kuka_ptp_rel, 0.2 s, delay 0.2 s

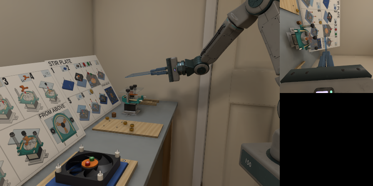R joints 78 26 13 115 -64 -51 123, 435 -492 198, 92 -33 -19, 18 -7 98, 3. Torso joints 405. Base. Camera 609 585 341, -10 -97 -22, -100 10 2

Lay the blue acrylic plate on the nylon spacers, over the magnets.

PTP_REL {A1 -3.80, A2 -1.98, A3 1.56, A4 5.41, A5 8.74, A6 -0.83, A7 -6.08}
GRIP(0.0)
